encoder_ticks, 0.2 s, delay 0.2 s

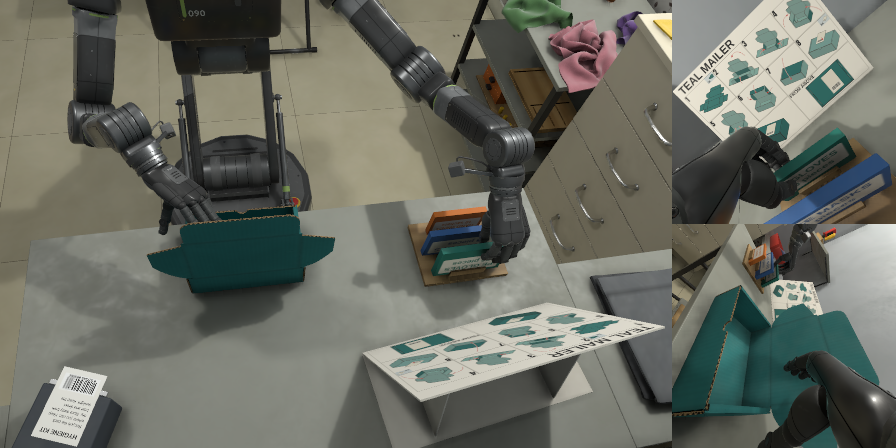R joints 38 14 -21 110 32 -75 -38, 562 -83 927, 57 -6 -82, 41 89 21, 96, tips 15 -11 123, 21 103 125, 4 105 125, -13 105 122, -28 103 103. L joints 58 39 -11 55 43 -69 -15, 646 502 888, 6 0 -100, -100 -1 -6, 11, tips 15 -32 125, 21 -58 126, 4 -58 125, -13 -57 123, -28 -57 109. Torso joints 255. Base. Camera 1074 31 1800, -49 16 -86, 16 98 9
2477,2207,1804,3298,2414,1191,1615,96,15,-11,123,21,103,125,4,105,125,-13,105,122,-28,103,103,2709,2496,1917,2668,2543,1259,1883,11,15,-32,125,21,-58,126,4,-58,125,-13,-57,123,-28,-57,109,255,0,0,2048

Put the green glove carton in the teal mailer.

2541,2181,1727,3317,2283,1081,1901,96,15,-13,123,21,106,124,4,105,125,-12,107,122,-28,104,103,2713,2497,1916,2669,2542,1254,1885,0,18,-58,115,20,-48,122,5,-52,123,-12,-53,121,-28,-55,109,255,0,0,2048
